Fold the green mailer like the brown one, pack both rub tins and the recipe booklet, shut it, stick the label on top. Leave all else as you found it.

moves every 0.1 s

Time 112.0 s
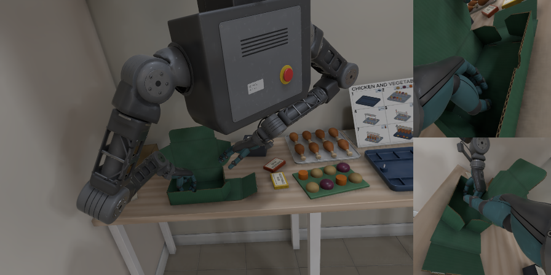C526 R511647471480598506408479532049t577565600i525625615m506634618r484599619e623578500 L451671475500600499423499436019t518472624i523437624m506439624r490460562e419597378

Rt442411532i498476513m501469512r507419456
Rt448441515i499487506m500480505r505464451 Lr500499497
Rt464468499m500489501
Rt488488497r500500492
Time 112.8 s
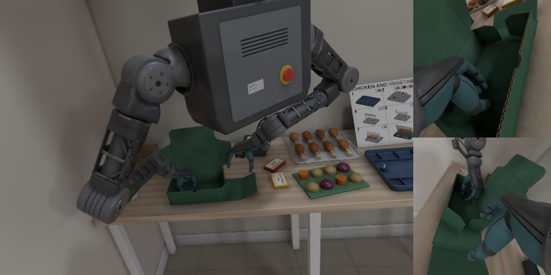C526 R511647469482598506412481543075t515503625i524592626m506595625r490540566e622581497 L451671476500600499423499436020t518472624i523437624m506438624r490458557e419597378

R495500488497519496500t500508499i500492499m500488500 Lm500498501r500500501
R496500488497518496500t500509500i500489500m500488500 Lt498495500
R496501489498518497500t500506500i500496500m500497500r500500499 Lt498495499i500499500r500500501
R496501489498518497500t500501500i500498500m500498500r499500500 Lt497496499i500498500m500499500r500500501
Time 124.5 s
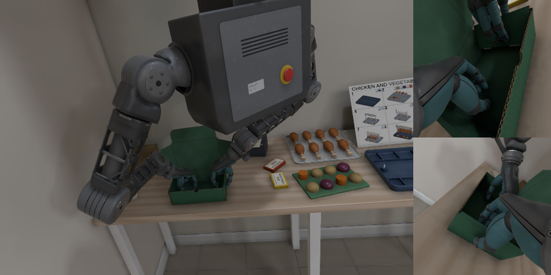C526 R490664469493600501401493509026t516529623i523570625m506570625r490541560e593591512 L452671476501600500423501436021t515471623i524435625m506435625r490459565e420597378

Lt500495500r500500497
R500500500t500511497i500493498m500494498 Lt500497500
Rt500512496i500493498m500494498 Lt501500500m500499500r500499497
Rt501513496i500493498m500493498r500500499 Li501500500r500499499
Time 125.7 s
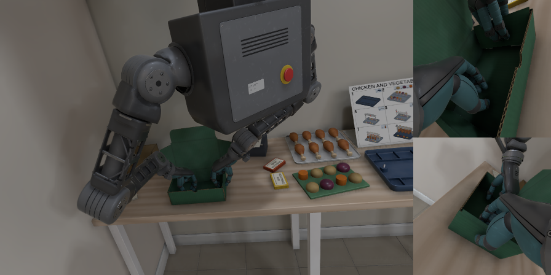C526 R490664469493600501401493509016t515534623i524565625m506565624r490542559e593591512 L452671476500600500423500436020t515470624i523435625m506435625r490460564e420597378

Rt502524491i498488497m499488496
Rt502525490i498487496m499487495 Lt501503500m500499500
Rt503526489i498486495m499486494r500500499 Lt501503500i501498500
hold
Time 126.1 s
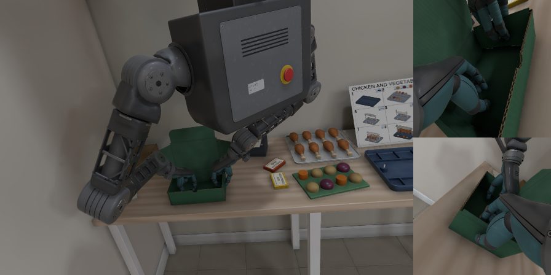C526 R490664469493600501401493509013t515536623i523564625m506564625r490542558e593591512 L452671476500600500423500436022t515472624i523436625m506434625r490460566e420597378

R500499500500500501500t503527488i498485495m500486494r500501499
R501498500499501503500 Lt501502501i500497500
R502498500499501504500t504528487m500486494
R502498500500500505500t504530485i498484494m499485493r500500499
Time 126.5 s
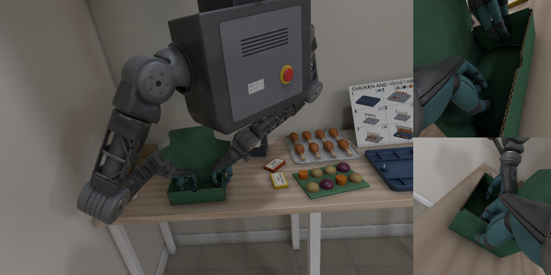C526 R490663469490600500401490510011t515537623i523563625m507563624r490543557e595591511 L452671476500600500423500436024t515473624i524433625m506434625r490460566e420597378

R501498500501500506500
R501498500501500508500t504527487i498484495 Li500500501
R501498500501500510500
R502498500501500511500t503526488i498486495m499486494
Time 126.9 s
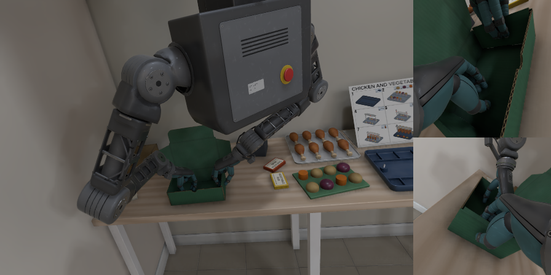C526 R491663469480598502402480509010t515538623i523562625m506563624r490543556e599590509 L452671476500600500423501436025t515474625i524434625m506434625r490460566e419597378

R502498499500500511500t503524489m499487494
R503498499500500512500t503522490i499487495
R503498500501500513500t503521491i499488496m499488495 Lt502500500
R503498499501500513500t503521492i499489496m499489495
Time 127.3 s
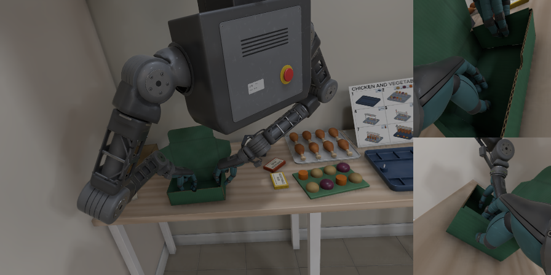C526 R491662469464593503407464509010t515537623i523562625m506563625r490543556e606591502 L452671476501600501423501436025t515474625i524434625m506434625r490460566e419596378

R503497499501500513500t502520492e516501482
R503498499501500512500t502519492 Lt501499500
R503498500501500511500t502518493i499489496m500489495
R503498499501500509500 Lt500499500
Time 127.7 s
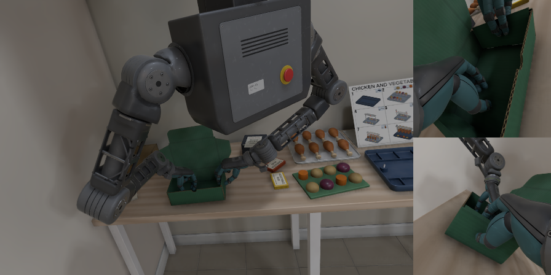C526 R491662469450586504414450508011t515537623i524563625m506563625r490543556e611591496 L452670476501600501423501436025t516473625i524434625m506434625r490460566e419597378

Rt502517494
R501498499500500503500 Lt499499500
Ri498490497m500489495
hold
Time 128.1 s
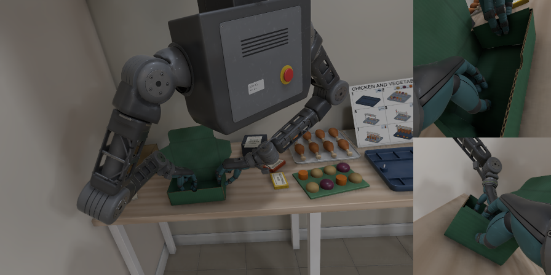C526 R491662469446584504416446508012t515536623i524563625m506563625r490543556e612591495 L452671476501600501423501436024t516473625i524434626m506434625r490460566e419597378

Rt502515494i498491497m499491495
R501501500500500499500t502513495i499492497m499492496
R500505500t502510497i499493498m499493497 Lt498500499
R500508500500500498500i499494498
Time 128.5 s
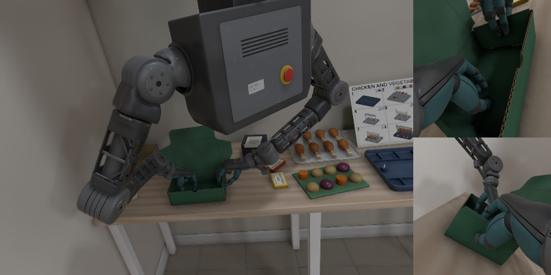C526 R491663469447585504416447508012t515536623i524563625m506563625r490543556e612592495 L452671476501600500423501436024t515472624i524433626m506434625r490460566e419597378

R500509500500500497500m500494497
R499510500500500494500
R498512500500500491500t502510497i499492498m500492497 Lt500500501
R497513500499500490500t502514495i499491497m500491497 Lt501500501i500499500
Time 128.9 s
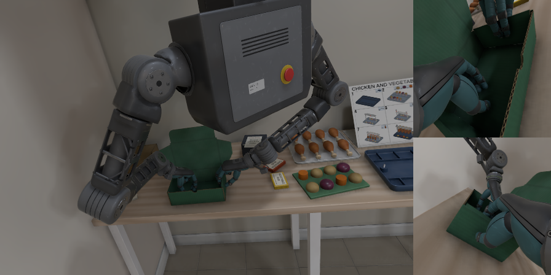C526 R492665469454589504412454508008t516539622i523562625m506562624r490543556e611592495 L452671476501600500423501436024t514473624i524434626m506434625r490460566e420597378

R495515500499500489500t502514495m500491497
R495514501498500488500i499492497
R498514500498500487500t501509496i499493498
R499513500498500488500t501505498m499491497 Lt502498500i500501500
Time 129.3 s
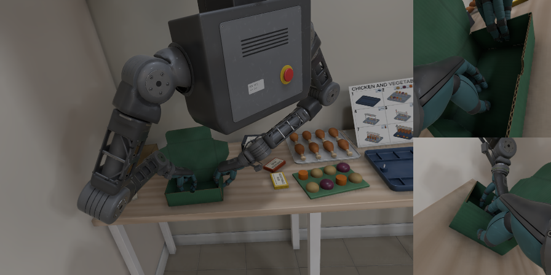C526 R490666469466594504406466510003t516546620i524564625m507565626r490542553e606593500 L451671476500600500423500436026t514474625i524433626m506434625r490460566e419597378

R501512499498499488500
R501511498498499491500t501502500m499490496r499502503 Lt503498499
Rt500501500
R502507498499498496500t500500501
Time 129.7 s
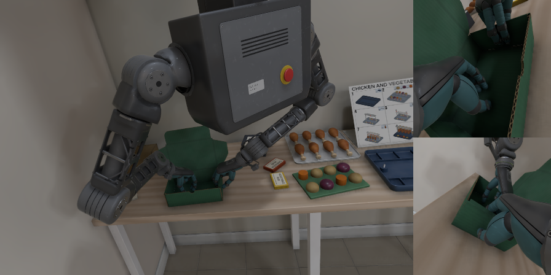C526 R490668469472596503405472511004t516547620i524566626m507567626r490542551e603593502 L452671476500600500423500436023t516473624i523435625m506434625r490460566e419597378

R502507498499498496500i498490497 Lt501498500i500499500
Rt500499500
Rt500498500i499492498m499490496 Li501498500
R502508498499498495500t500497500m500491496
R502510498499498493500t500499500i499491498m500490496 Lt500500501
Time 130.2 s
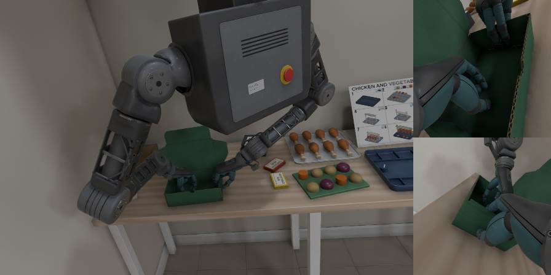C526 R490668469473596503404473511007t516545621i524567626m506568626r490542552e602593503 L452671476500600500423500436023t516471624i524434625m506434625r490460566e419597378

R501510499499498493500t501504499i499489498m499488496
R501509499499498493500t501508497i498486497m499486495
Rt501508497i498486496m499485495 Li499500500
R503508498500498495500t500504498 Lt500500499
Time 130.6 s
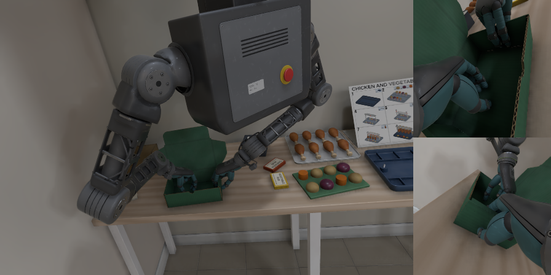C526 R490669469477597502403477511004t517549619i524567626m506569626r490542551e600593504 L451671476500600500423500436024t516473625i524433625m506434625r490460566e419597378

Rt500501499i498487496m499486495
Rt500500499i498488497 Lt499499499
R501500499500500500500t500500501 L501500499500500500500t499499500
hold
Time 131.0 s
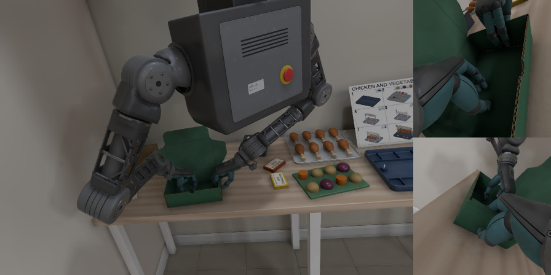C526 R490669469476597502404475512005t516548619i524567626m506568626r490542552e601593503 L451671476500600500423500436024t516473624i523433625m506434625r490460566e419597378

Rt500501500i499489497m500487495
Rt501503498
Li501500501
R501503498500498497500t500501499i498491497m499489496
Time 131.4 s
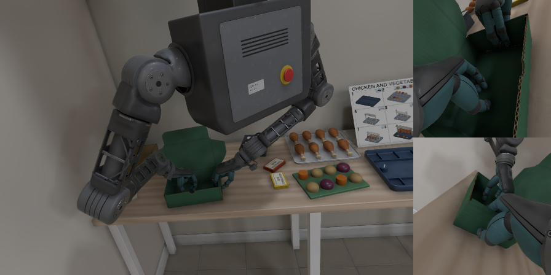C526 R490668469475597502404475512004t516547620i524566626m507568626r490542552e601593503 L452671476500600500423500436023t515472624i524434625m506434625r490460566e419597378

R502507498500496494500i498491498
R504510498500495491500m499488496
R504509498501496492500t501504499i499490498m499486496 Lt500501500
Ri498488497m499485495 Li500499500
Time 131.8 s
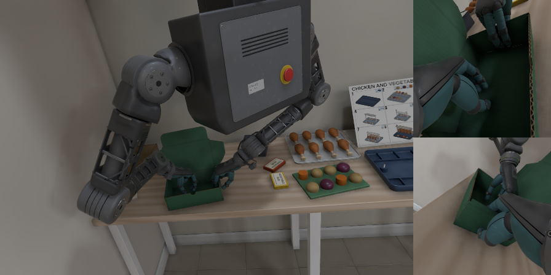C526 R490669469479598502403479509005t516548619i524567626m507570627r490542552e599593505 L452671476500600500423500436023t515472624i524435626m506434625r490460566e419596378

Ri498487496
Rt500501500i498488497m499485495 Li500498500
R503510498t500498501i499489497m499487496
R503511498499498494500i499490497
R503513498499499492500t500497501
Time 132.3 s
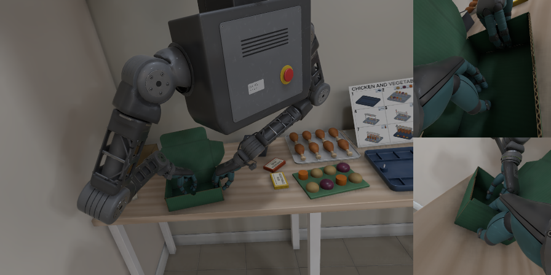C526 R490670469481598501402481508006t516547620i524567626m506570627r490542552e599593505 L452671476500600500423500436024t515473624i524434625m506434625r490460566e419597378

R502512499500499492500m500487496 Li499499500
R502510500500499492500i498491498
Rt500500499i498490497m499486495
R503508499t500503499i498488497m499484495
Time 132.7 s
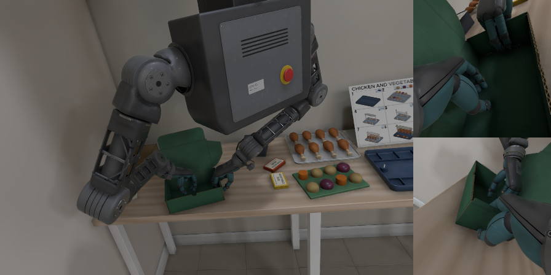C526 R490671469484599501402484509009t516546620i524568626m507572627r490542552e597594506 L452671476500600500423500436024t515473624i523433625m506434625r490460566e419597378

R503508498500498495500t501504498m499483494
Rt501507497i498485496m499481493 Lr501500500
R500500499500500500500 Li501500500
Rt500504498
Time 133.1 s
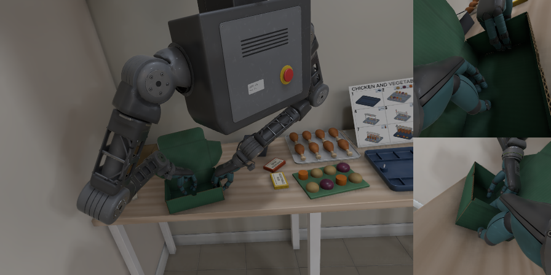C526 R490671469481598501402481510004t516549619i525566626m507570627r490542553e598594505 L452671476500600500423500436024t515473624i523433625m506434625r490460566e419597377

Ri498487496
Rt501505498i498488497m499484494
hold
Rt501504498i498489497 Lr500499501
R503505499500498495500t501503499
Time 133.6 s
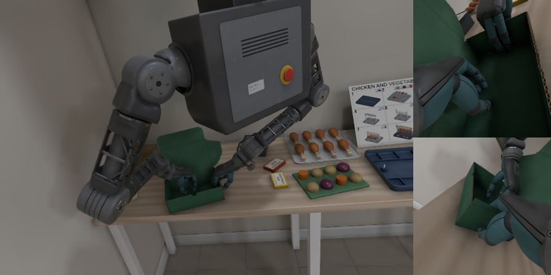C526 R490671469481598501402481510004t516549619i524566626m507570627r490542553e598594505 L452671476500600500423500436024t515473624i524433625m506434625r491460566e419597377

R505508499500497492500t501502499i498489497m498485495
R505508499i498489497 Li500501500r499500501
R504508499501498494500t501501500 L500500500
Ri498487496m499482494
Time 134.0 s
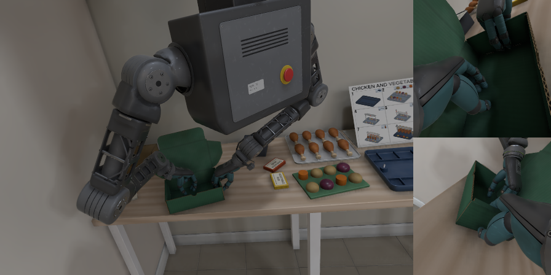C526 R490671469484599501402484509005t516549619i524567626m507572627r490542553e597593506 L451671476500600500423500436024t515473624i524434625m506434625r490460566e419596377

hold
Rm499483494
R504505499500498496500
R504500499500498498500i498487497 Lr501499500
R505496499501498500500
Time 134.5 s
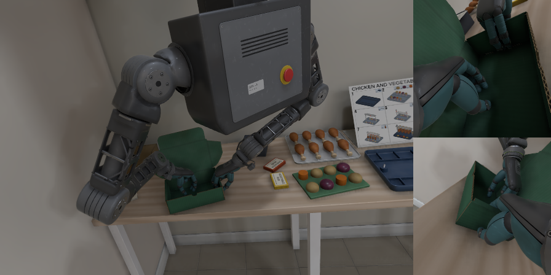C526 R490671469483598501402483509005t517549619i525567626m507571627r490542553e598593506 L452671476500600500423500436024t515473624i524434625m506434625r490460567e419597377

R504492498501499502500i498488497
R503491498501499503500i498489497m499485495
R503489498501499504500t501502499i498491498m499487496
R503488498501499506500i499493498m499489496 Li499501500
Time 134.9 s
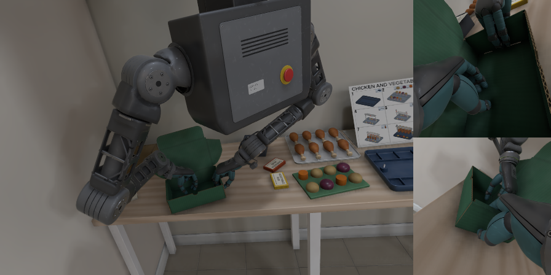C526 R491668469478597502403478509005t515546621i524564625m507568627r490543554e601592505 L452670476501600501423501436024t515473624i524433625m506434625r490459566e419596377

R503488498501499508500t502503499i499495499m500491497
R504490499501499512500t502503499
R504492500501499516500t502502499i499496499e523498480
R505495500502500516500t501500499i500498499m499494497 Lr500501500
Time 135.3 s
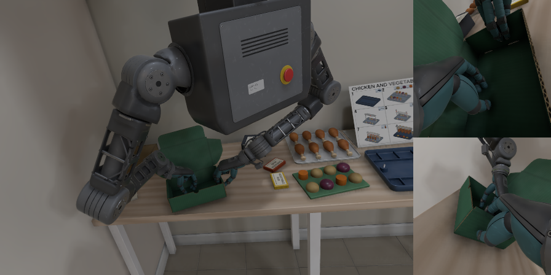C526 R491664469463593503408463508006t515543622i523563625m507566627r490543555e608591499 L452670476501600501423501436024t515473624i524433625m506434625r490459566e419596377

R504496499502500515500t501500500m499495498e519500475
R504498499501500512500t501502499e512500482 Li500501500
R503498500500499507500t502507498i499498500m500494498
R501498500500500503500t502510496 Li500502500
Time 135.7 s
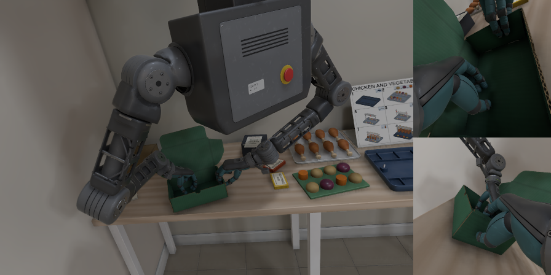C526 R492663469449586505414449507009t515540622i524563625m507566626r490543555e613592492 L452670476500600500423501436024t515472624i524433625m506434625r490460566e419596378

R500498500t503511496i499496499
Rt503510496i500496499m499494498
R500501500500500500500t502509497i500497499
R500505500500500499500
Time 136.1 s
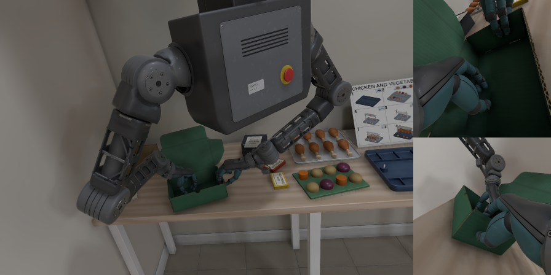C526 R492663469449586505415448507008t515541622i524562625m507566627r490543555e613592492 L452670476500600500423500436024t516473624i524434626m506434625r490460566e419596378

R499508500500500496500t502508497m500495498 Lt499501501
R498509501500500493500 Lt499501501
R497509501499500491500t502506498i500498500 Li500499500
R497510501499500489500t502505498 Lt500499500
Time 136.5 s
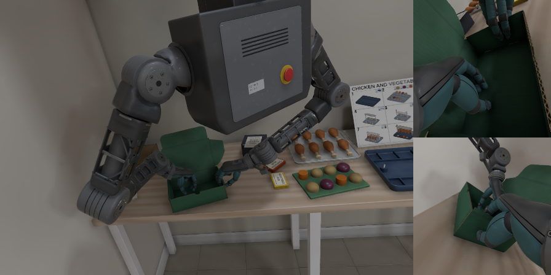C526 R492666469456590504411456507006t515543621i524562625m507566626r490543555e611593493 L452671476500600500423500436025t514474625i524435625m506434625r490460566e419596378

R497509501499500488500t503508497i499497499m499494498
R497507501499500488500 Lt501498499
R498506500499500489500t503506498
R498505500499500489500t503507497 Lt501499499
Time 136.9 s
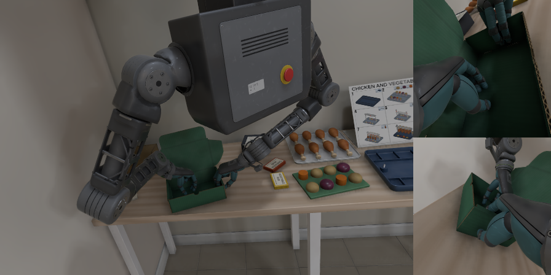C526 R491668469470595503405470508005t516546620i523564625m507568627r490543555e605593500 L452671476500600500423500436023t515472624i524434625m506434625r490460566e419596378

R500505499500500490500t503507497m499491497
Rt502507497i500494499 Lt500501500
Rt502507497i499493498m499488496
Rt502507497i499492498
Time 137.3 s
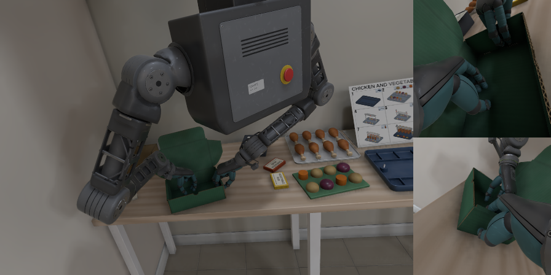C526 R491668469477597502403476508004t516547619i524565626m506569627r490543554e602593503 L452671476500600500423500436024t515473624i524434625m506434625r490460566e419596378

hold
R501505500500500497500
R501507500500500496500
R501508500500499495500
R501509500500499494500
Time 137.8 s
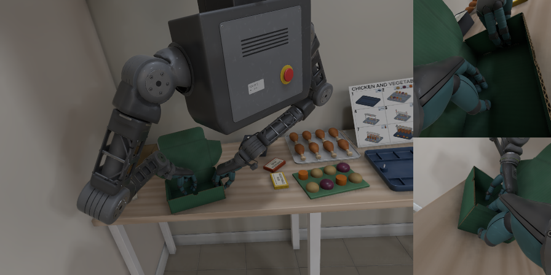C526 R491669469479598502403479508004t516548619i524565626m506570627r490543554e601593504 L452671476500600500423500436024t515473624i524434625m506434625r490460566e419596378

R501508500500500494500
R502508499500500495500
hold
hold
R502509500500499495500
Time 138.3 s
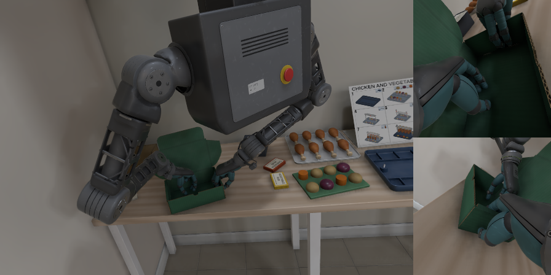C526 R491669469480598502402480508004t516549619i524565626m506570627r490543554e600593504 L452671476500600500423500436024t515473624i524434625m506434625r490460566e419596378

R502511500500499493500
R501510500500500493500t502505498i498490497m499485495
R502510499500500493500m499483495
Ri498489497
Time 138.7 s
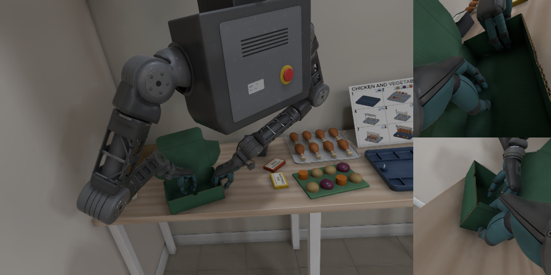C526 R490671469484599501402484509005t516550619i524567626m507572628r490543553e598594505 L452671476500600500423500436024t515473624i524434625m506434625r490460566e419596377

Rt502505498i498488497m499482494
Lr499499500
hold
Rt502504498
R504504499501499497500
R504499499501499499500
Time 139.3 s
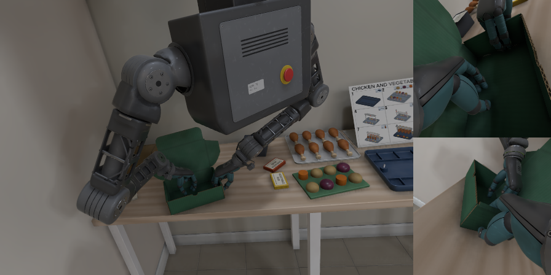C526 R490671469484599501402484509005t516550619i524567626m507572628r490543553e598594505 L452671476500600500423500436024t515473624i524434625m506434625r489459566e419596377

R505495499501499501500
R504492500501499502500 Lr501500500
R503491499501499503500i499490497
R502489499501499505500i499492498m500486495
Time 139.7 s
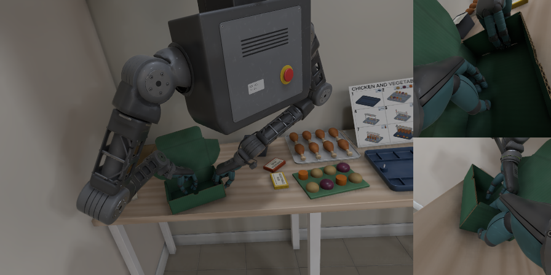C526 R491668469480598502402479508004t515547619i524564626m506569628r490543555e601593504 L452670476501600501423501436024t515473624i524433625m506434625r490459566e419596377

R503488499501500507500t502506498i499493499
R504488499501500509500i499495499m499489496 Li499502500r500501500
R504490499501500513500t503505498i499496499m499491497
R505493499501500516500t502502499i500498499m499492497
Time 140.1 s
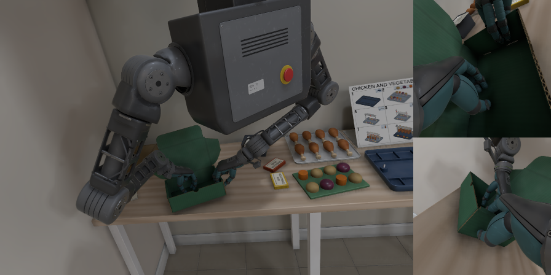C526 R491664469468595503406467508005t515544621i523562625m507567627r490543555e607592500 L452670476501600501423501436024t515472624i524433626m506434625r490460566e419596378

R505495498501500516500t502500500m499493497
R505497499501500514500t501499501i500499500m499494498 Lt500501501
R505498499501500511500t501501500r500499501 Lt500502501r500499500
R504499499501500507500
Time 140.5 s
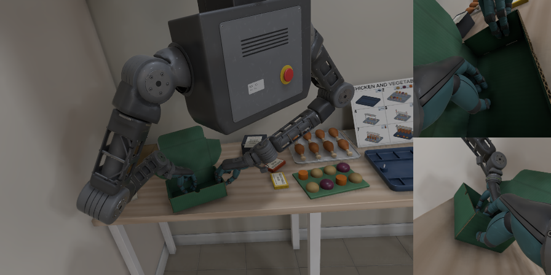C526 R492663469450587504414450507010t515540623i524563626m506567627r490543556e614592488 L452670476500600500423500436021t516470624i523434626m506434625r490460566e419596378

Rt501501500m500495498 Lt499504501
Rt501500500r500500502
Rt501499500i500500499m500496498 Lt499505501
Rt501499500r500499503
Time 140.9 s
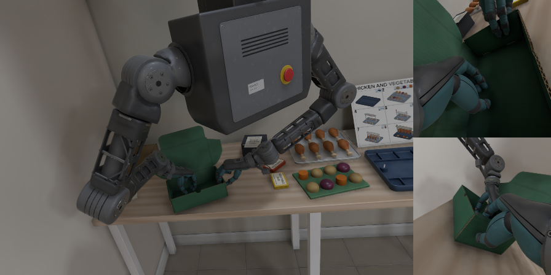C526 R492663469448585505415448507012t514537623i524562625m506567627r490542558e615592487 L452670476500600500423500436022t515471624i523434625m506434625r490460566e419596378

R501500500500500500500i500499500r500499503 Lt499505501i500499500r500500501
R501504500500500499500t502506498i500498499
R500508500500500497500t503511496i499495499m500494498r501500500
R499509501500500494500t503512496i499495499m500496499r500501498 Lt500501500
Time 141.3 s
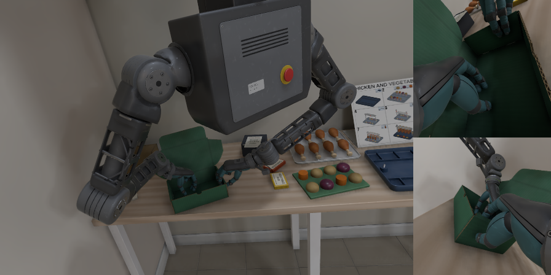C526 R492664468449586505414449507010t515539623i524561625m507566626r490541560e615593487 L452671476500600500423500436027t514475625i523434625m506434625r490460567e419596377

R498510501499500491500t503512496i499495499m500495499r500501497 Lt500499500
R497510501499500489500t503511496 Lt501498499r500500499
R496510501499500488500t503507497r500501498 Lt501497499
R496508501499500488500t503505498m499495498
